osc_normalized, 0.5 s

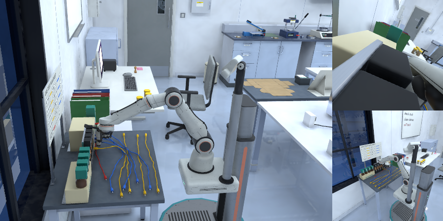R 707 -187 42, 21 -16 -96, -7 -99 15, 0, tips 24 54 154, 26 80 157, 9 64 89, -15 62 79, -31 59 72. Base. Camera 560 1735 1109, -14 -91 -40, -99 13 4

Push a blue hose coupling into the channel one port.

[0.081, 0.009, -0.001, 0.003, 0.000, -0.074, 1.00, 0.000, 0.000, 0.000, 0.000, 0.000, 0.000, 0.000, 0.000, 0.000, 0.000, 0.000, 0.000, 0.000, 0.000, 0.000, 0.000, 0.000, 0.000]
